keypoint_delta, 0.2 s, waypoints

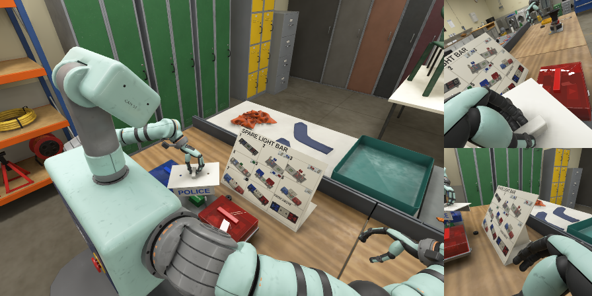R 398 592 355, -70 71 4, 6 0 100, 49, tips 12 8 105, 18 70 106, 3 70 105. L -122 620 717, -1 93 -37, -100 0 3, 11, tips 13 -27 105, 18 -51 104, 4 -50 103. Base. Camera 806, -1 57 82, 100 1 0

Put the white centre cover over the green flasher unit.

R500500500499500495500500504t500500500i500500500m500500500 L509499493497501504475501498t500484495i499508497m500507497 B500500500
